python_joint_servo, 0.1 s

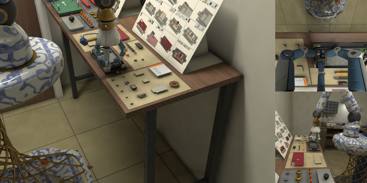R joints 2 27 -6 133 7 20 -74, 386 -44 827, 0 0 -100, 51 86 0, 33, tips 0 -25 132, 21 12 133, -21 12 133. Torso joints 526. Base. Camera 36 -980 1436, 36 72 -60, 89 -45 -2
arm.servo_j([0.038, 0.469, -0.104, 2.326, 0.128, 0.351, -1.292])
arm.gripper.move(0.033)
arm.move_thumb(0.000, -0.025, 0.132)
arm.move_index(0.021, 0.012, 0.133)
arm.move_middle(-0.021, 0.012, 0.133)
torso.move(0.526)
base.move(0.000, 0.000, 0.000)

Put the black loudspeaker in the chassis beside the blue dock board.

arm.servo_j([0.038, 0.457, -0.107, 2.327, 0.124, 0.362, -1.292])
arm.move_index(0.021, 0.012, 0.132)
